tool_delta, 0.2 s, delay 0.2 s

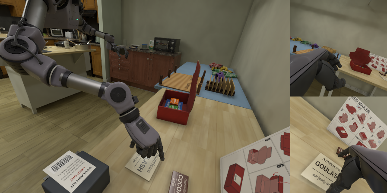R 30 369 321, 0 100 0, 88 0 -48, 69, tips 15 -10 124, 26 104 125, 5 43 74, -11 40 66, -27 37 59. L -187 195 1211, 24 50 -83, -96 26 -12, 33, tips 15 -23 124, 23 -71 125, 5 -71 125, -13 -71 122, -33 -72 109. Base. Camera 1241, 3 44 90, 100 -7 0

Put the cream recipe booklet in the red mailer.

R504500509499500500503t500498500i500501500m500500500r500500500l499500500 L500500500500500500501t500500500i500500500r500500500l500500500 B500500500
